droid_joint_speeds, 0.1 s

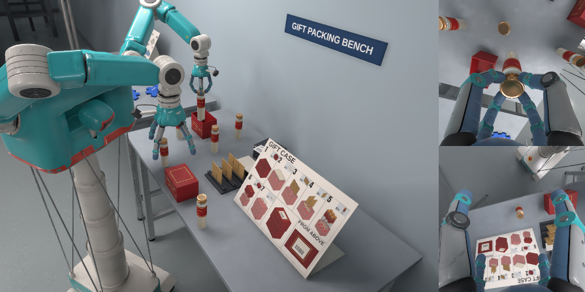R joints 124 31 -104 76 -49 79 148, 468 -37 417, 0 0 -100, 0 100 0, 126, tips 0 -73 123, 72 0 123, 0 72 123, -72 0 123. L joints 42 134 -57 130 -64 64 -45, 233 507 321, 1 0 -100, 56 -83 0, 29, tips 0 21 123, 21 0 123, 0 -21 123, -21 0 123. Torso joints 605. Base. Camera 934 -639 916, -38 74 -56, 88 48 4

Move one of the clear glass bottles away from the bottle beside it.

[0.00, -0.01, 0.00, -0.01, 0.00, 0.00, 0.00, 0.00, 0.000, 0.000, 0.000, 0.000, 0.000, 0.000, 0.000, 0.000, 0.000, 0.000, 0.000, 0.000, -0.26, -0.04, -0.30, 0.44, -0.51, -0.61, 0.37, 0.89, 0.000, 0.000, 0.000, 0.000, 0.000, 0.000, 0.000, 0.000, 0.000, 0.000, 0.000, 0.000, 0.000, 0.000, 0.000, 0.00]
